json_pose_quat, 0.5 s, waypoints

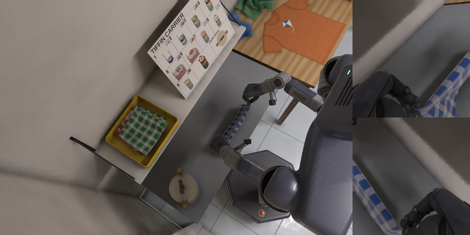R 339 -217 144, -3 9 -100, 92 40 1, 0, tips 15 39 126, 25 49 125, 7 51 126, -10 43 56, -22 42 51. L 337 64 143, -4 -11 -99, -94 35 0, 0, tips 16 -37 124, 25 -50 125, 6 -50 124, -10 -43 56, -22 -42 51. Base. Camera 206 372 1484, 29 -21 -93, -82 -56 -13
{"right": {"position": [0.339, -0.217, 0.144], "rotation": [0.035, -0.546, -0.836, -0.029], "gripper": 0.000, "thumb": [0.015, 0.039, 0.126], "index": [0.025, 0.049, 0.125], "middle": [0.007, 0.051, 0.126], "ring": [-0.010, 0.043, 0.056], "little": [-0.022, 0.042, 0.051]}, "left": {"position": [0.337, 0.064, 0.143], "rotation": [0.049, 0.570, -0.819, 0.035], "gripper": 0.000, "thumb": [0.016, -0.037, 0.124], "index": [0.025, -0.050, 0.125], "middle": [0.006, -0.050, 0.124], "ring": [-0.010, -0.043, 0.056], "little": [-0.022, -0.042, 0.051]}, "base": [0.000, 0.000, 0.000]}

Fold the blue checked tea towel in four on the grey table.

{"right": {"position": [0.340, -0.217, 0.144], "rotation": [0.036, -0.546, -0.837, -0.029], "thumb": [0.017, 0.062, 0.117], "index": [0.021, 0.040, 0.122], "middle": [0.006, 0.042, 0.121]}, "left": {"position": [0.338, 0.064, 0.143], "rotation": [0.049, 0.570, -0.820, 0.034], "thumb": [0.017, -0.054, 0.118], "index": [0.021, -0.041, 0.122], "middle": [0.005, -0.043, 0.120], "ring": [-0.010, -0.042, 0.056], "little": [-0.021, -0.042, 0.051]}}
